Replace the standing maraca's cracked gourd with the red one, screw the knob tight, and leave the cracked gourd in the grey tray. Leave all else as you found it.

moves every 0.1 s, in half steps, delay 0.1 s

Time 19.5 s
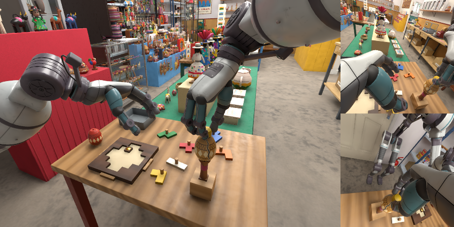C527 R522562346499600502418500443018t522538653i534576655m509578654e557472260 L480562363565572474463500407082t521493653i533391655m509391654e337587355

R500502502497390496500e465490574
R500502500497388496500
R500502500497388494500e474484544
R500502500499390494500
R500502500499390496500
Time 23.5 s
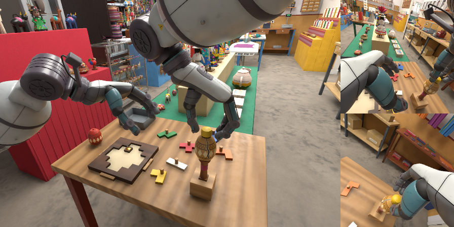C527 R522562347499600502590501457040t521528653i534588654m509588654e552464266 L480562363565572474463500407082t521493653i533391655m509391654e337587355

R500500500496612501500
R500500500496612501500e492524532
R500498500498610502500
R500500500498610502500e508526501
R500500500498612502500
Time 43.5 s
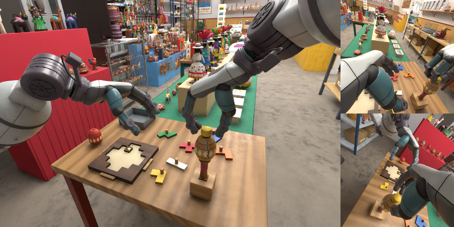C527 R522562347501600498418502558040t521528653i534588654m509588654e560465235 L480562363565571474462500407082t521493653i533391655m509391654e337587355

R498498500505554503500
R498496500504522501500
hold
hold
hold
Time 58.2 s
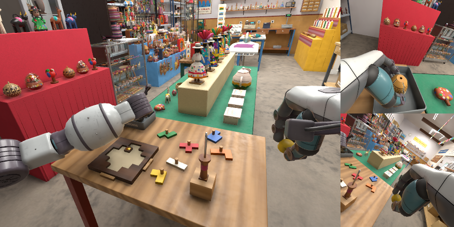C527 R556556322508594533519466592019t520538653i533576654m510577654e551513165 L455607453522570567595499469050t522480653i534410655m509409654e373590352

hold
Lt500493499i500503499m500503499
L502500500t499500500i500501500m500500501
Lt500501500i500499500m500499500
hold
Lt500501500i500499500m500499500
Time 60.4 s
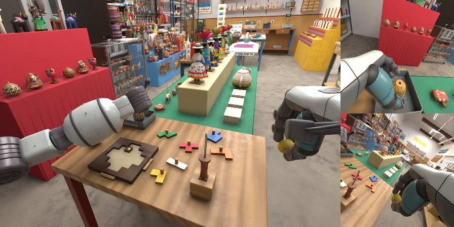C527 R556556322508594533519466592019t521538653i533576654m509576654e551513165 L455598451523571567595499469069t522487653i534398655m509398655e373588354

L446446459493532505500e403508506
L425468447493538505500e371516494
L416480440494538503500e361514483
L415488436494534503500e359510475
L415496435496532503500e360504469
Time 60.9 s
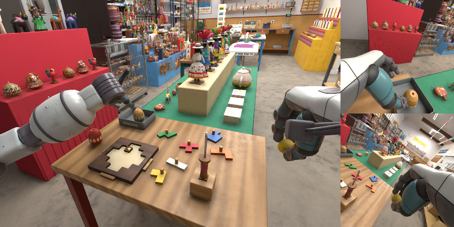C527 R555556322508594534519465592019t521538653i533576654m509576654e551514165 L442586440536574556584500446069t522487653i534398655m509398655e349590354

L415502435498530500500e357498464
L415504436498530498500e354488458
L415508436498532498500e348478451
L415512435500532498500e341464446
L419518434501534496500e334446439
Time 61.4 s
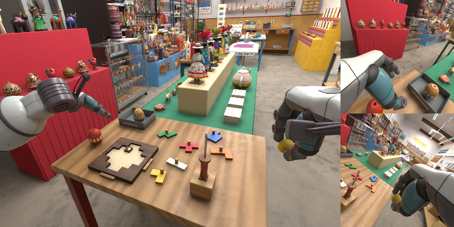C527 R556556322508594534519465592019t521538653i533576654m509576654e551514164 L421586423549575544567500426069t522487653i534398655m509398655e312588345

L423524437503536495500e331426436
L437528447503538493500e347410441
L456534459504540491500
L477528474504532491500
L490518488
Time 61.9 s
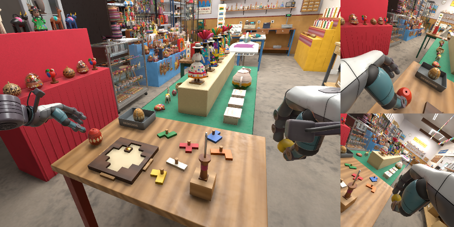C527 R555556321508594534519465592019t521538653i533576654m509576654e551514164 L405591408564572528540500408069t522487653i534398655m509398655e274570330

L498506498500506498500
hold
hold
hold
L513524506t500503500i500497500m500496500
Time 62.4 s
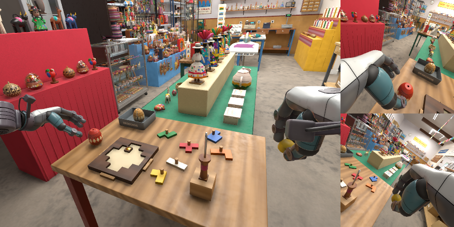C527 R556556322508594533519466592019t521538653i533576654m509576654e551513165 L404594406567570523533500405069t522487653i534398655m509398655e269565328

L530548511t500506500i500493500m500493500
L541558515e546558496
L539548515e543548500
L533536512e537538501
L526528507t500501500e530530498
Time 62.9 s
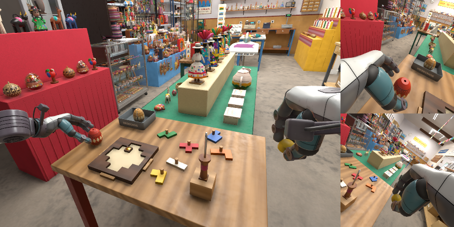C527 R556556322508594533519466592019t521538653i533576654m509576654e551513165 L411603409567570523533500405081t522492653i534391655m509391655e277575328

L515514505e518518499
Le506506499
hold
hold
Lt500498500i500501500m500502500
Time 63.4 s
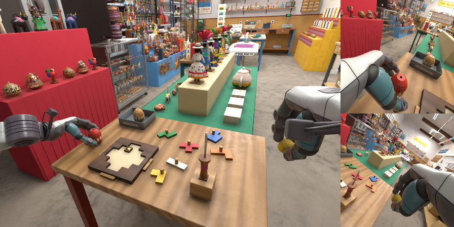C527 R556556322508594533519466592019t521538653i533576654m509576654e551513165 L414607410567570523533500406082t522493653i534391655m509391655e281579328

Lt500495500i500505500m500505500
Lt500495500
Lt500495500i500505500m500505500
Lt500496500i500505500m500505500
Lt500496500i500505500m500505500
Lt500496500i500505500m500505500
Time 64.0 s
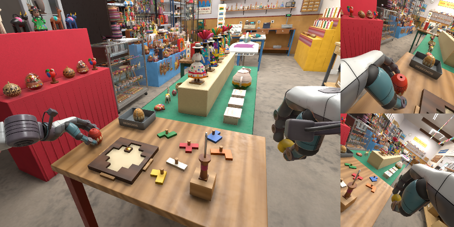C527 R556556322508594533519466592019t521538653i533576654m509576654e551513165 L414607410567570523533500406067t522486653i534399655m509399655e281579328

Lt500496500i500505500m500506500
Lt500496500i500505500m500506500
Rt500517495m500492497 Lt500496500i500505500m500506500
Lt499496500i500506500m500506500
Lt499501500i500506500m500501500
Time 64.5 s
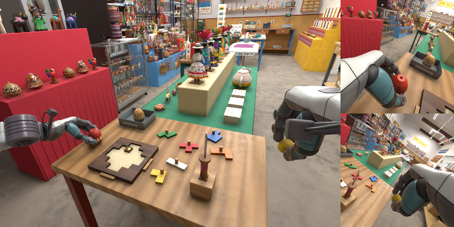C527 R556556322508594533519466592019t521538653i533576654m509576654e551513165 L414607410567570523533500406055t522481653i534406655m509407655e281579328

Li500506500
Lt500497500i499501500m500503499
Lt501491499i499501499m500505498
Lt501486498i499503499m500506498
Lt501486498i500505499
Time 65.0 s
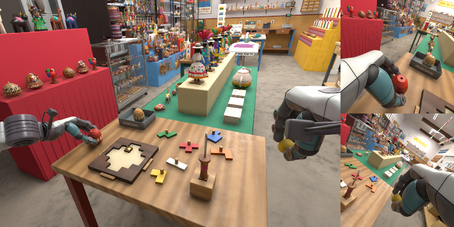C527 R556556322508594533519466592019t521538653i533576654m509577654e551513165 L414607410567570523533500406052t521482653i534410655m509409654e281579328

L502496500i500506499m500507499
L507472497500504500500
L517446491500508502500i499506499
L535428481501516506500e507472548
L555424469499522508500e521474559
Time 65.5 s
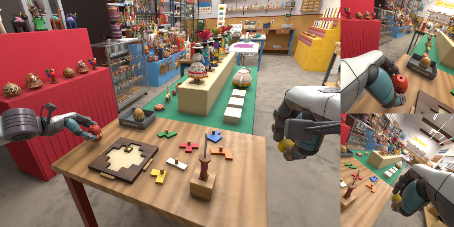C527 R555556322508594533519466592019t521538653i533576654m509577654e551513165 L417600409567571521529500404050t522480653i534410654m509409655e281578330

L570426463499524506500e538486560
L578430459499524504500e553500553
L583436454499522504500e564510551
L583438454499520504500e572512550
L585444452498520502500e580514548
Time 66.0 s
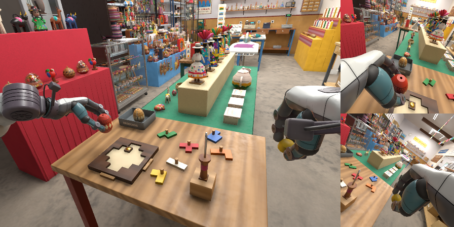C527 R555556322508594533519466592019t521538653i533576654m509577654e551513165 L435583398566575508510501401050t522480653i534410654m509409655e291576344

L587446453498520502500e586514545
L589450451498518502500e592514544
L589450451498518500500e595512541
L588456449498518500500e596512537
L591456451498518500500e600506534
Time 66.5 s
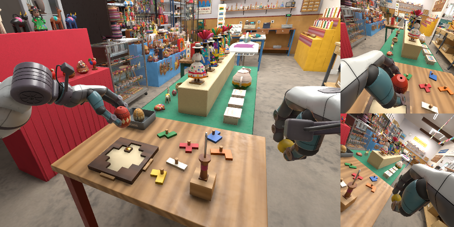C527 R556556322508594533519466592019t521538653i533576654m509577654e551513165 L458570385565576496494500400050t522480653i534410654m509409655e314580355

L591456451498518500500e602502532
L590460449498518500500e603500528
L592464446500518498500e602500522
L592462448500518498500e599496518
L592466448498520498500e598492514
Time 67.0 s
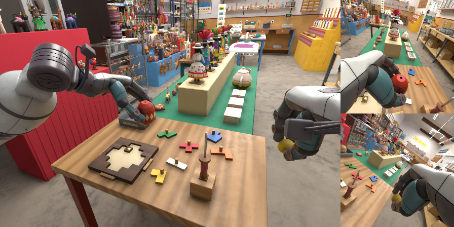C527 R556556322508594533519466592019t521538653i533576654m509577654e551513165 L481560371564576486479499402050t522480653i534410654m509409655e341580363

L592468448497520496500e596490511
L594474448499520496500e591492506
L594476448499520496500e588490502
L591480451497522494500e579492498
L585488454497524493500e566494494
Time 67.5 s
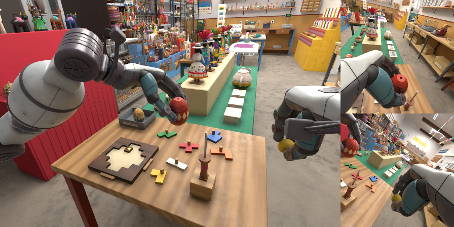C527 R556556322508594533519466592019t521538653i533576654m509577654e551513165 L505552357561574473462498408050t522480653i534410654m509409655e365578365

L568498463497522493500e545500492
L550502474499518492500
L534508484499514494500
Rt502517496 L522508488499512494500
L513506494
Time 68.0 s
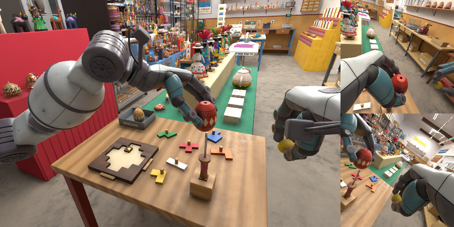C527 R556556322508594533519466592019t521538653i533576654m509577654e551513165 L519552349559571462446499416050t522480653i534410654m509409655e377577364

Lt499488499m499508498
hold
hold
L498506502500500502500
L501512504501502504500
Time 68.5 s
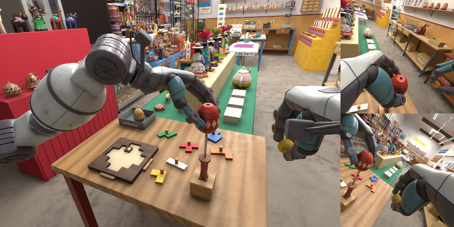C527 R556556322508594533519466592019t522538654i533577654m509577654e551513165 L520553348559570461445499416050t521480653i534410654m509409655e377578363

L500514502501502504500
L500512502
L500512500
L500512500
L500510500
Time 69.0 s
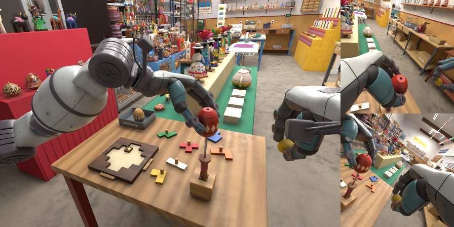C527 R556556322508594533519466592019t522538654i533577654m509577654e551513165 L520556348557572460444499417050t521480653i534410654m509409655e377578363

hold
hold
hold
L500524500
L500550500e479518488
L500568500t501487499e474524482
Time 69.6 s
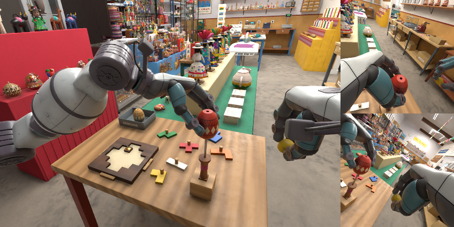C527 R556556322508594533519466592019t522538654i533577654m509577654e551513165 L521558349557572460444499417050t521480653i534410654m509409655e376579362

L498564502e476524482
L498556500e481522483
L500538500
L500526500
Rt500517495 L500522500
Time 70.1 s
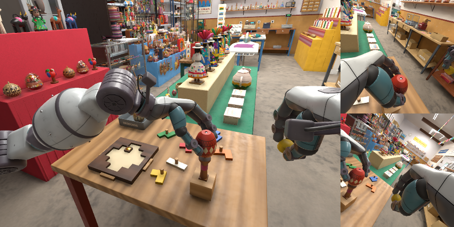C527 R556556322508594533519466592019t522538654i533577654m509577654e551513165 L520573349557572460444499417050t521480654i534410654m509409655e370585358

L500514500
hold
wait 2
Lt500494499i500502500m500504499
Lt499500500i500501500m500501500
Lt500501500i500499500m500499500
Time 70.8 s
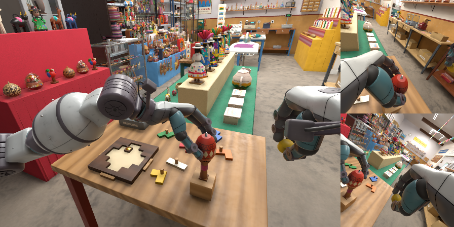C527 R555556321508594533519466592019t521538653i533577654m509577654e551513165 L520575349558571460444499417050t522481654i534410655m509409655e369586357

hold
Lt500501500i500499500m500499500
Li500499500m500499500
Lt500504500i500494500m500494500
Lt500506500i500490500m500490500
Lt500508500i500488500m500489500
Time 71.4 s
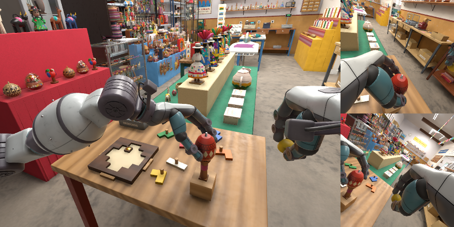C527 R556556322508594533519466592019t521538653i533577654m509577654e551513165 L520576349557572460444499417057t522484654i534407655m509406655e369586357

Lt500507500i500490500m500491500
Lt500503500
hold
L491490506
L475472517
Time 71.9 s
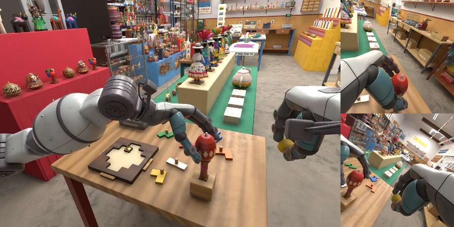C527 R556556322508594533519466592019t521538653i533577654m509577654e551513165 L520576349557572460444499417078t522492654i534393655m509393655e369586357

R489498508498498500500 L455458531
R470496524492496501500 L435454543e447472532
R447492542486494501500 L422460549500500500500e427472532
R431490556482494501500 L411470557e413474526
R422490561480492502500 L409482558500500500500e406478518
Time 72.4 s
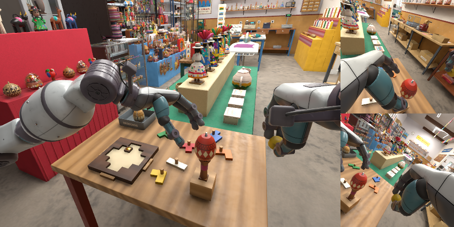C527 R550555325506595529517470594019t521538653i533577654m509577654e555503171 L508567356558572461445499417078t522492654i534393655m509393655e359581363

R418490562480492502500e523360626 L413486557500500498500e405478514
R420490562480492502500e514376628 L424488549
R423492557480492504500 L438492538
R436494551482492503500 L460494524
R450500540485492505500 L482498512
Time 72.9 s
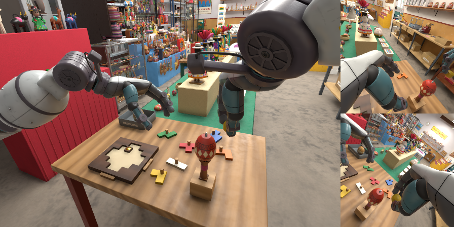C527 R530553340503599512511487599019t521538653i533577654m509577654e560469202 L488563369559571461445500417078t522492654i534393655m509393655e337576366

R465506529487494505500
R475508521489494504500
R484506513490496502500
R493502507496498501500
hold
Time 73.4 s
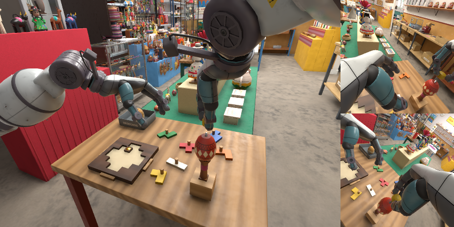C527 R521555347500600500506500600019t521538653i533577654m509577654e558456221 L485563371558571461445500417078t522492654i534393655m509393655e335575366

hold
hold
hold
R500500500
R502500500
hold
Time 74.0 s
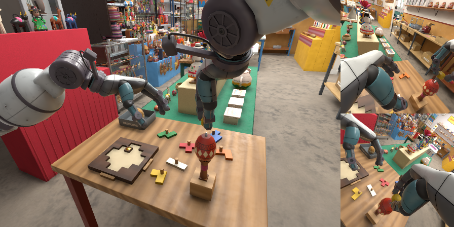C527 R521555347500600500506500600019t521538653i533577654m509577654e558456221 L485563371558571461445500417078t522492654i534393655m509393655e335575366

R502500498
hold
hold
R500510500498500500500
R500518500496500501500
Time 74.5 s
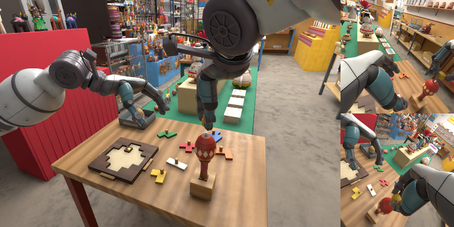C527 R521555347500600500506500600019t521538653i533577654m509577654e558456221 L485563371558571461445500417078t522492654i534393655m509393655e335575366

R500522500496500501500
R500520500496500503500
hold
R500504500
hold
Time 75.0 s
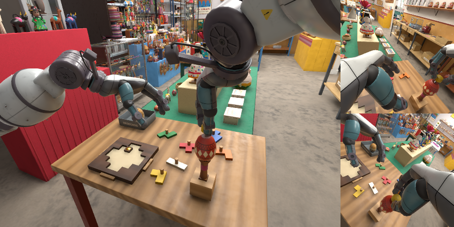C527 R521559346499600497506503600019t521538653i533577654m509577654e558457223 L485563371558571461445500417078t522492654i534393655m509393655e335575366

hold
hold
R500502502
R500506502
R500508500
R500508500
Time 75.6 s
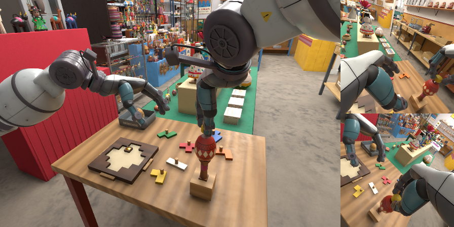C527 R521560347499600497506503600019t521538653i533577654m509577654e558457224 L485563371558571461445500417078t522492654i534393655m509393655e335575366

R500506500
R500504500
hold
hold
hold
R500504500
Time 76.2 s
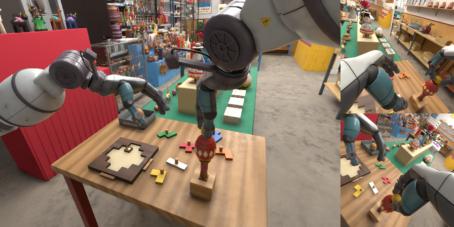C527 R521561347499600497506503600019t521538653i533577654m509577654e558457224 L485563371558571461445500417078t522492654i534393655m509393655e335575366

R500508500500502498500
R502506498502510498500
R500502498506524497500e509526494
R500504498504552499500e519558503
R502502500502578500500e520562523
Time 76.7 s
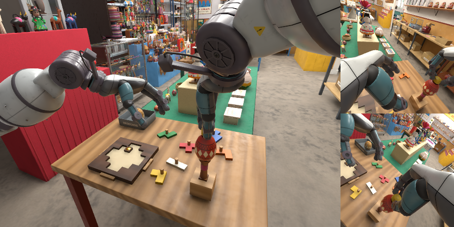C527 R521562346500600499518501598019t521538653i533577654m509577654e559459224 L485563371558571461445500417078t522492654i534393655m509393655e335575366

R504502501502594500500
R501502504502602498500e489488596
R497502505500606498500
R496504503498610498500e468472632
R500504502498612498500
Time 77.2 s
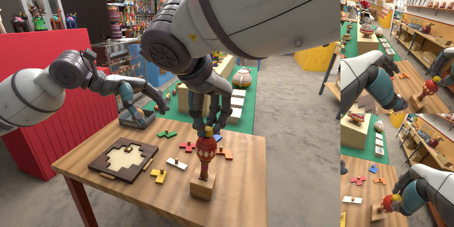C527 R522561347498600501586501551019t520538653i533577654m509577654e559464240 L485563371558571461445500417078t522492654i534393655m509393655e335575366

R502504500498612498500e461490621
R500504500498612498500e464506611
R500504500496612499500
R500504500496612499500e470514581
R500504500496612499500t502517495i499494498
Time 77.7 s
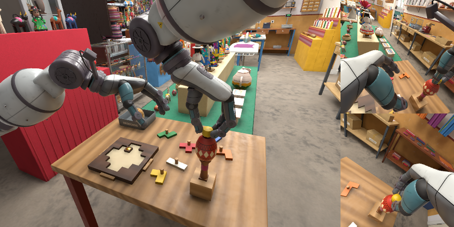C527 R522561347499600502590501457019t520538653i533577654m509577654e551462266 L485563371558571461445500417078t522492654i534393655m509393655e335575366

R500504500496612501500e486528547
R500504500496612501500
R502504500498612502500e505534513
R502504500498612502500
R502504498498612502500
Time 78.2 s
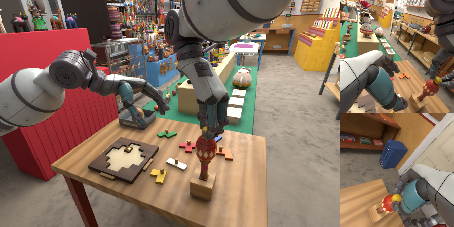C527 R522562347501600501514501401019t521538653i534577654m509577654e548468276 L485563371558571461445500417078t522492654i534393655m509393655e335575366

R500504498498612502500e522522467
R500502500498612502500
R502504500501612504500e533518437
R502502500501612504500
R502502498501612504500e536508408
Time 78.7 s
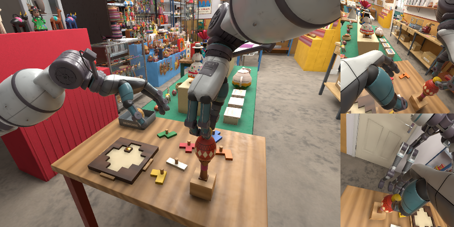C527 R522562347502600500433501426019t521538653i534577654m509577654e553472268 L485563371558571461445500417078t522492654i534393655m509393655e335575366

R502502500503612504500
R502502500503612504500
R500502498503612504500
R500502498502612502500
R500502498502608502500e506472401
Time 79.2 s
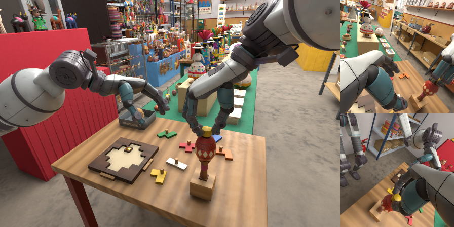C527 R522562347501600499403501525019t521538653i534577654m509577654e560470244 L485563371558571461445500417078t522492654i534393655m509393655e335575366

R500502498504598501500t503517495
R500502498505586503500
R498502498505554503500
R498502500502522502500
R500502500502504500500
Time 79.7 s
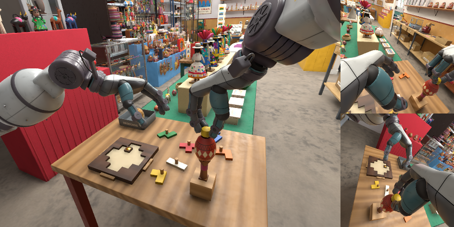C527 R521562346500600500441500581019t522538653i534577654m509577654e558458228 L485563371558571461445500417078t522492654i534393655m509393655e335575366

hold
hold
hold
Rt501508498i499496499m500496499
R500502502500498500500t499500500i500499500m500499500
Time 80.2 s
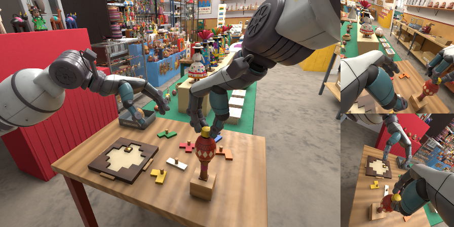C527 R521562346500600500441500581019t522538653i534577654m509577654e558457228 L485563371558571461445500417078t522492654i534393655m509393655e335575366

R500502502500490500500t500499500i500501500m500501500
R500502500500478500500
R502502500500450500500t500500499i500501500m500501500
R502502502500424500500i500502500m500501500
R503502504498406500500t500495500i500505500m500505500e510554565
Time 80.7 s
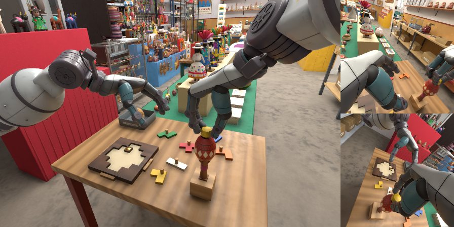C527 R521562346500600500423500564023t522536653i534579654m509579655e560463229 L485562371558571461445500417078t522492654i534393655m509393655e335575366

R501502504498396500500t500491500i500510500m500509499
R498500502498390500500i500508500m500508500e489524604
R496498503498388498500t500496500i500503500m500504500
R498500502498388498500e472508613
R498500502498388498500
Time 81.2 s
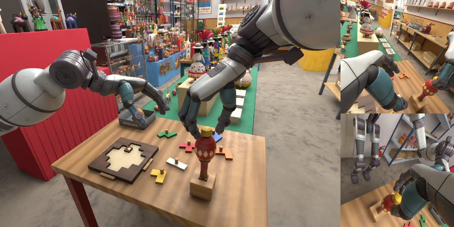C527 R522562346500600501403500477040t522527653i534588654m509588654e559472250 L486563371558571461445500417078t522492654i534393655m509393655e335575366

R500502500497388496500t500501500
R500498502497388496500e463488584
R498498500497388496500
R498500500497388496500e470488556
R500500500499388494500
